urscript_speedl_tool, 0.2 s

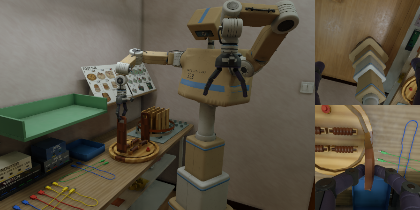R -216 422 1384, -1 100 -2, -45 -2 -89, 7, tips 0 -9 145, 0 14 146. L 262 156 865, 0 100 0, -99 0 12, 126, tips 0 75 146, 0 -74 147. Base. Camera 716, 1 24 97, 100 -2 0

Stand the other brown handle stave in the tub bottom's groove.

speedl(in_tool([-0.004, 0.003, 0.043, 0.00, 0.00, 0.00]), a=5) # right
rq_move(255) # right
set_thumb([0.000, 0.000, 0.000]) # right
set_index([0.000, 0.000, 0.000]) # right
speedl(in_tool([-0.007, 0.002, -0.002, 0.00, 0.00, 0.00]), a=5) # left
rq_move(0) # left
set_thumb([0.000, 0.000, 0.000]) # left
set_index([0.000, 0.000, 0.000]) # left
set_base([0.000, 0.000, 0.00])
